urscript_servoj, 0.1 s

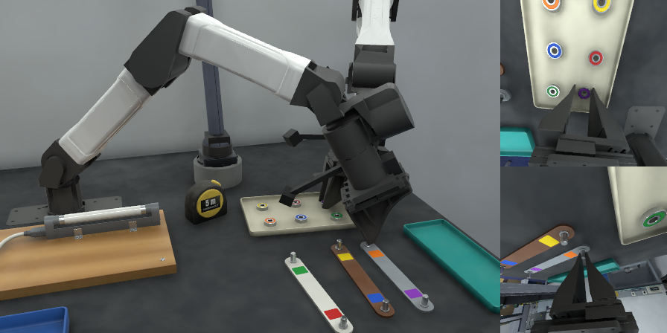R joints 60 47 64 39 85 -7, 327 176 21, 18 47 -86, -93 37 1, 7. L joints 27 -27 152 50 82 105, 180 164 18, 2 -17 -99, -98 21 -6, 28. Camera 944 -189 434, -89 24 -39, 27 96 0
servoj([1.0433, 0.8146, 1.1211, 0.6850, 1.4902, -0.1199]) # right
rq_move(231) # right
servoj([0.4736, -0.4792, 2.6444, 0.8799, 1.4267, 1.8375]) # left
rq_move(160) # left

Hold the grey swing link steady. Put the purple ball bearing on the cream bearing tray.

rq_move(255) # right
servoj([0.4740, -0.4802, 2.6364, 0.9046, 1.4285, 1.8379]) # left
rq_move(133) # left
